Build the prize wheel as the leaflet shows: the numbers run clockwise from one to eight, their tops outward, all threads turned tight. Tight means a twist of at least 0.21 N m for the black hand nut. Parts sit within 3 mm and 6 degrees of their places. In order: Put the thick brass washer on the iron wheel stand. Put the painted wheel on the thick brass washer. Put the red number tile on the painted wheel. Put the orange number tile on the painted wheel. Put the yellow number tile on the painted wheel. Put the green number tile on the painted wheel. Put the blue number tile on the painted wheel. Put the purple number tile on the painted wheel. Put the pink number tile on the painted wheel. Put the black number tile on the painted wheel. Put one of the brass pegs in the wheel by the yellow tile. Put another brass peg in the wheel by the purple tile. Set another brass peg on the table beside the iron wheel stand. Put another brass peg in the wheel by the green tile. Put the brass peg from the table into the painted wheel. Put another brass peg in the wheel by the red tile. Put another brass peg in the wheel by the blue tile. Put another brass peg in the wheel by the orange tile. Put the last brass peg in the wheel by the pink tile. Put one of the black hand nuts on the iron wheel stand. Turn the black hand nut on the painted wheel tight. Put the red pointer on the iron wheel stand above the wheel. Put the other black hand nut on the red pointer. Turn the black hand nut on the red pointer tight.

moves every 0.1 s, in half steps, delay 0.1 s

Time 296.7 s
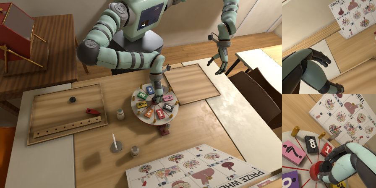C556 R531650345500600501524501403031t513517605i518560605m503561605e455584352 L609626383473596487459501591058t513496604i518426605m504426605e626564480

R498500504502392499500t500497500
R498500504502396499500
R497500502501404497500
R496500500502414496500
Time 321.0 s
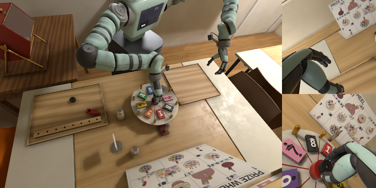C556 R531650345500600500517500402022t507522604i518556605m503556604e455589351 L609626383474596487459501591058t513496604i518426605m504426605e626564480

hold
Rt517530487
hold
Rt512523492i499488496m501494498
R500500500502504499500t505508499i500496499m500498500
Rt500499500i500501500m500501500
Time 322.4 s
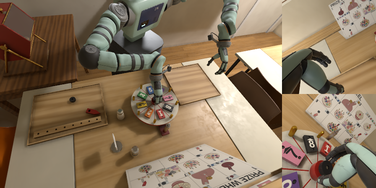C556 R531650345500600500512500401042t510511604i518566605m503566605e457590351 L609626383473596487459501591058t513496604i518426605m504426605e626564480

hold
R499500503
R499490503
R498480501
R498474501
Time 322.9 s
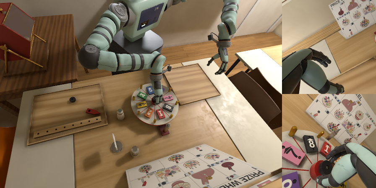C556 R531649345500600500512500401044t512511604i518567605m504567605e457589351 L609626383473596487459501591058t513496604i518426605m504426605e626564480

R494470501
R474472500500502500500
R449478494500506500500
R423490489500508500500
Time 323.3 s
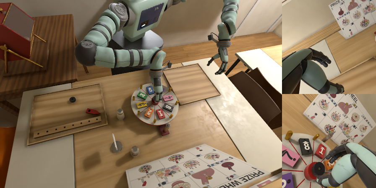C556 R529643345500600500511500401044t512511604i518567605m504567605e454585352 L609627383473596487459501591058t513496604i518426605m504426605e626564480

R401504488500510500500
R390512485501510502500
R387514485501512502500
R387514485500512500500
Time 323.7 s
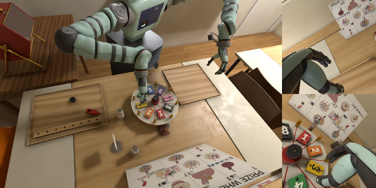C556 R509643342501600500505500400044t512511604i518567605m504567605e436576360 L609626383473596487459501591058t513496604i518426605m504426605e626564480

R387516485498512501500
R386516486499512503500
R386516486501512502500
R387514485500512500500e471452563
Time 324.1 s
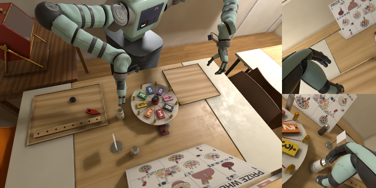C556 R484646338500600500496500400044t512511604i518567605m504567605e423563375 L609626383473596487459501591058t513496604i518426605m504426605e626564480

R387514485500512500500e478462556
R387516485500512500500e485468544
R393522486500512500500e491478531
R406532488500510500500
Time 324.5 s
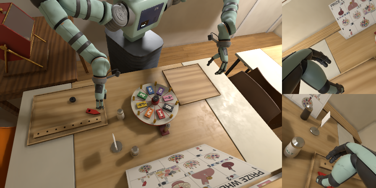C556 R459649335501600500487500401044t512511604i518567605m504567605e418554387 L609626383473596487459501591058t513496604i518426605m504426605e626564480

R422544492501508502500
R449550494499506503500
R473550498
R488532500
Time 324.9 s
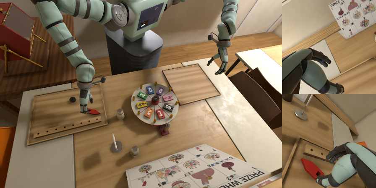C556 R442658332500600501481501402044t512511604i518567605m504567605e417555387 L609626383473596487459501591058t513496604i518426605m504426605e626564480

hold
hold
hold
R501516502500502500500t500503500i500498500m500498500
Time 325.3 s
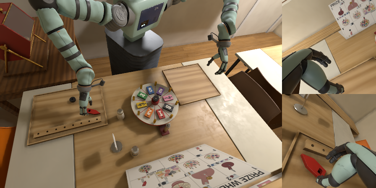C556 R441662332500600500481500402044t512511604i518567605m504567605e417557385 L609626383473596487459501591058t513496604i518426605m504426605e626564480

R500532500t501506500i500497500m500499500
R500534500t500502500i500498500m500499500
R501528502t500506500i500496500m500498500
R499516503t501512498i500492499m500495499
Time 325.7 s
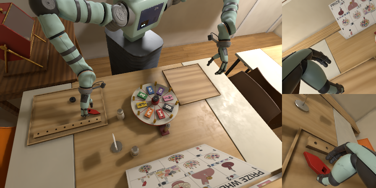C556 R441667332500600500480500402038t513515604i518565605m504566605e418560381 L609627383473596487459501591058t513496604i518426605m504426605e626564480

R499506503500500500500t500499500i500500501m500499500
hold
Ri500505501m500502501
Rt500501501i500497500m500498501
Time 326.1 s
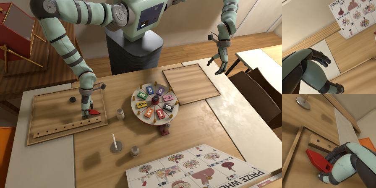C556 R441669332500600501480501402033t513517604i518562605m504563605e418562380 L609626383474596487459501591058t513496604i518426605m504426605e626564480

Rt500504500i500494499m500496500
Ri500494500m500495500
Rt500505500i500494500m500495500
Ri500495500m500495500
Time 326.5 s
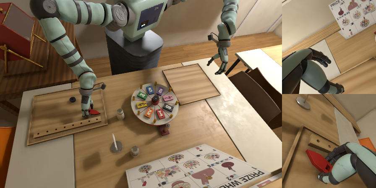C556 R441669332500600501480501402029t513518604i518558605m504561605e419562380 L609626383473596487459501591058t513496604i518426605m504426605e626564480

Ri500494500m500495500
Rt500499500i500499500m500495500
Rt500504499i500496499m500499499
Rt501512497i499492497m500498498
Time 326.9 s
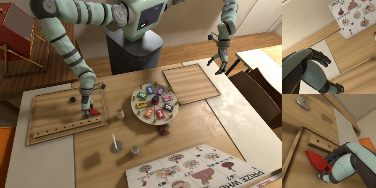C556 R441669332500600501480501402024t513519605i518556606m504556606e418562380 L609626383473596487459501591058t513496604i518426605m504426605e626564480

Rt502519495i499488496m500496498
Rt502520494i499488496m500495498
hold
Rm500495498
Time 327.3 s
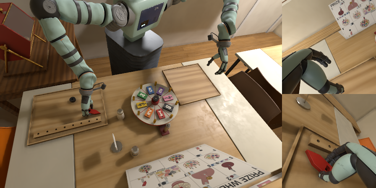C556 R441669332500600501480501402021t513521604i518554605m504556605e419562380 L609626383473596487459501591058t513496604i518426605m504426605e626564480

Ri500487496
hold
R501498502
R501490502
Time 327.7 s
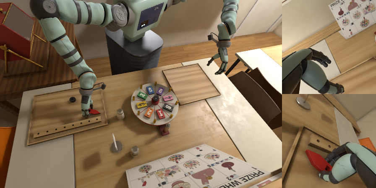C556 R441669332500600501480501402021t513522604i518555605m503556605e419562380 L609626383473596487459501591058t513496604i518426605m504426605e626564480

R499480503
R501466502
R504454500500496500500
R513444499500490500500
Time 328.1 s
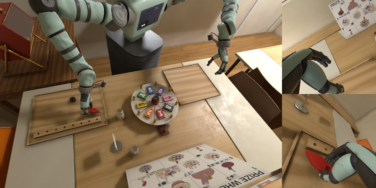C556 R442663332500600501480501402021t513522604i518555605m503556605e418559383 L609626383474596487459501591058t513496604i518426605m504426605e626564480

R526442496500484500500
R546446491499474498500
R566452485499460498500
R587464482500448500500
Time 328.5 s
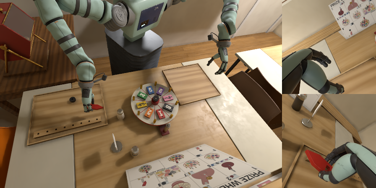C556 R450651330500600500496500400021t513522604i518555605m503556605e418552389 L609626383473596487459501591058t513496604i518426605m504426605e626564480

R602476479500440500500
R610484477501434497500
R612486476501432497500e518524456
R612486476499432498500
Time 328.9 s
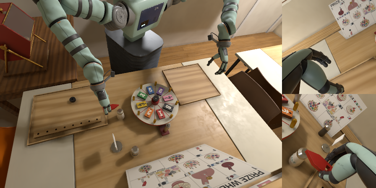C556 R472645325499600501542501409021t513522604i518555605m503556605e421552384 L609626383474596487459501591058t513496604i518426605m504426605e626564480

R611486474499434498500
R611486474499434498500
R614486475499432498500
R615486476499430498500
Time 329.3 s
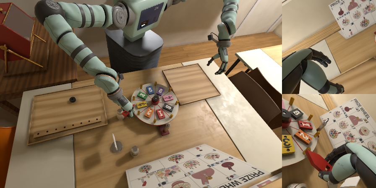C556 R496642319499600500580501440021t513522604i518555605m503556605e425563373 L609626383474596487459501591058t513496604i518426605m504426605e626564480

R613484477499432498500
R613484477499434498500
R613486477499434498500
R607488479498436501500
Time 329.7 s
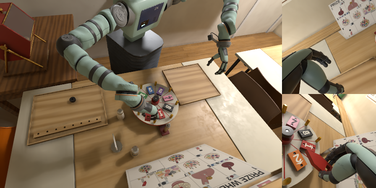C556 R521638313500600500599500488021t513522604i518555605m503556605e437585359 L609626383474596487459501591058t513496604i518426605m504426605e626564480

R598492480497442502500
R578502485497454499500
R551512492497468499500
R524510497497484502500
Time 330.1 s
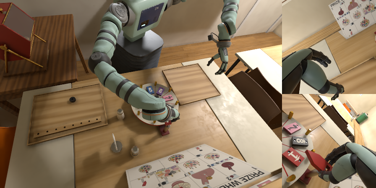C556 R541638309500600500596500528021t513522604i518555605m503556605e465596350 L609627383474596487459501591058t513496604i518426605m504426605e626564480

hold
hold
hold
hold
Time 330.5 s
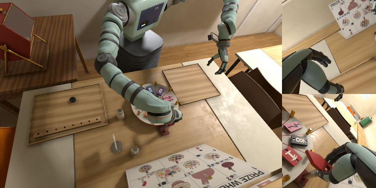C556 R543638309499600499595501532021t513522604i518555605m503556605e471597350 L609626383474596487459501591058t513496604i518426605m504426605e626564480

hold
R500504500503502498500
R500508500507504496500
R501514502
R498516501
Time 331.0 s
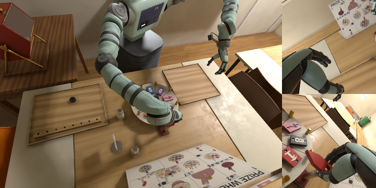C556 R543639309501600502595499531021t513522604i518555605m503556605e471598350 L609626383473596487459501591058t513496604i518426605m504426605e626564480

R498516501
R499516503
R499512503
Re500496500
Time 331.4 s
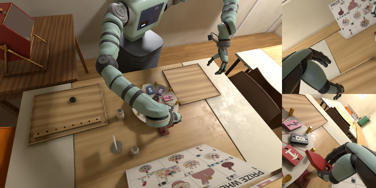C556 R543643309501600502595498530021t513522604i518555605m503556605e471600350 L609626383473596487459501591058t513496604i518426605m504426605e626564480

hold
hold
R499500503
R499502503
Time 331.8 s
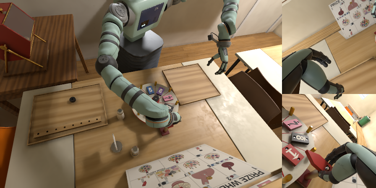C556 R543643309501600502595498530021t513522604i518555605m503556605e471599350 L609626383473596487459501591058t513496604i518426605m504426605e626564480

R499506503
R499512503
R499518503500496500500
R499520503500492500500
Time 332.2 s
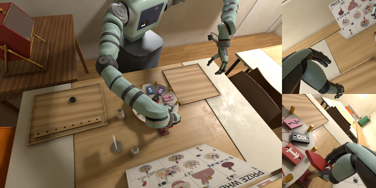C556 R543645309501600502595498530021t513522604i518555605m503556605e471600350 L609626383473596487459501591058t513496604i518426605m504426605e626564480

hold
R498504501
hold
hold
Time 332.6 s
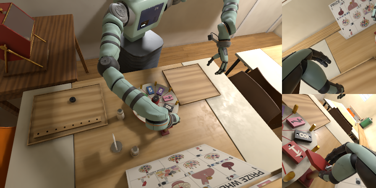C556 R543647309501600502594498533021t513522604i518555605m503556605e473601351 L609626383473596487459501591058t513496604i518426605m504426605e626564480

Rt501509498i499493498m500497500
Rt500499500i500499500m500499500
Ri500501500m500501500
Rt500499500i500502500m500502500
Rt500499500i500502500m500503500
Rt500498500i500503500m500503500
